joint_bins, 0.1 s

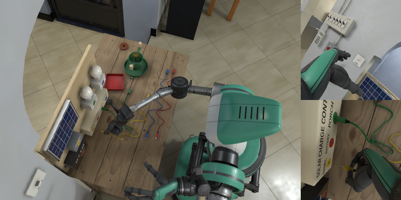R joints 95 3 -70 61 -116 76 -12, 688 117 62, 48 73 -48, -5 -53 -85, 1, tips 18 34 106, 19 57 108, 7 44 64, -10 42 57, -22 41 53. L joints 49 89 30 135 52 -84 120, 430 349 503, 96 -24 -13, -27 -90 -33, 96, tips 15 12 123, 21 -106 124, 4 -106 125, -13 -107 122, -28 -104 102. Torso joints 143. Base. Camera 382 490 1423, 9 -42 -90, -96 -28 4

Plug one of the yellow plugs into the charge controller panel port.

128 127 128 126 128 127 127 0 128 129 127 128 127 127 128 128 128 128 128 128 128 128 128 128 128 128 128 128 128 128 255 128 128 128 128 128 128 128 128 128 128 128 128 128 128 128 128 128 128 128
